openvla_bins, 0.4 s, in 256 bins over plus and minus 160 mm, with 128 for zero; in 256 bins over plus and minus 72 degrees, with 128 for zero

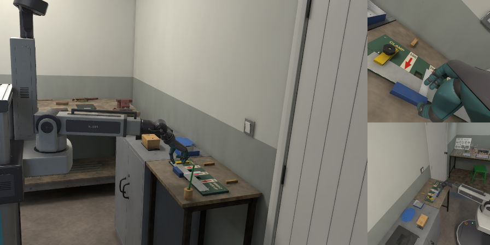R -28 210 1863, -6 96 27, 96 -2 28, 38, tips 15 21 122, 23 74 123, 6 74 123, -9 31 78, -18 32 70. Base. Camera 739, 7 -97 -24

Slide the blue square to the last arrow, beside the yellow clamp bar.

129 127 138 126 119 127 104 128 128 128 128 128 128 128 128 128 128 128 128 128 128 128 128 128 128
